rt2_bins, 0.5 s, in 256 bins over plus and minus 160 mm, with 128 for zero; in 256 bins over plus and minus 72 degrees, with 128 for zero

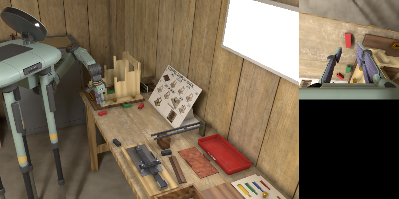R 407 -296 94, 14 -7 -99, 48 88 0, 42. Base. Camera -982 -1281 1051, 80 37 -48, 44 -90 4

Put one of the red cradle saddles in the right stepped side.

0 123 126 118 128 128 129 165 128 128 128
